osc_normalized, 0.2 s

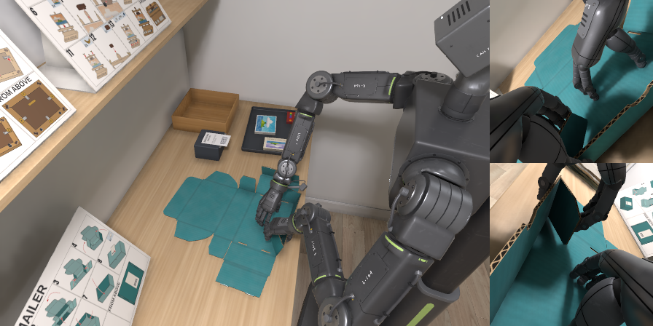R 425 -14 814, 1 1 -100, 24 97 1, 74, tips 13 -4 104, 18 83 105, 3 83 105, -11 83 102, -23 82 89. L 367 77 854, 0 0 -100, -100 7 0, 44, tips 13 -12 104, 17 -69 105, 3 -67 105, -10 -68 102, -23 -69 91. Base. Camera 252 688 1763, 27 -68 -69, -93 -38 1

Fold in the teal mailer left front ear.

[0.000, 0.000, 0.000, 0.000, 0.000, 0.000, -0.90, 0.000, 0.000, 0.000, 0.000, 0.000, 0.000, 0.000, 0.000, 0.000, 0.000, 0.000, 0.000, 0.000, 0.000, 0.000, 0.000, 0.000, 0.000, 0.000, 0.000, 0.000, -0.08, 0.000, 0.000, 0.000, 0.006, 0.001, 0.000, 0.000, 0.000, 0.000, 0.000, 0.000, 0.000, 0.000, 0.000, 0.000, 0.000, 0.000, 0.000]
